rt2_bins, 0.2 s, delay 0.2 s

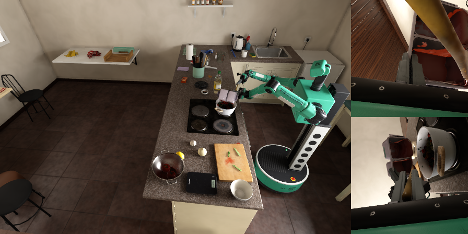R 666 -237 232, 52 83 -22, -2 -24 -97, 8. L 704 -25 259, 80 47 37, 11 50 -86, 3. Base. Camera 834 1632 1305, 21 -73 -65, -97 -25 -3

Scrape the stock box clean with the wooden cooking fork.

0 150 108 131 145 124 128 254 128 128 128 128 128 128 255 128 128 128
